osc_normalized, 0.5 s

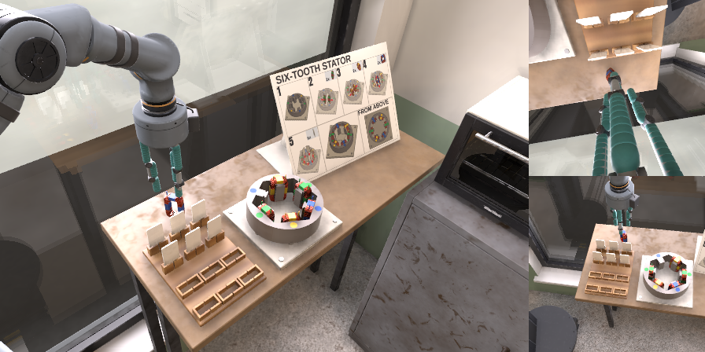R 574 142 116, 0 0 -100, -96 -29 0, 44. Base. Camera 125 -336 727, 65 35 -67, 52 -85 6

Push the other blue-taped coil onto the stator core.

[0.010, 0.018, -0.115, 0.000, 0.000, 0.000, 0.32, 0.000, 0.000, 0.000]
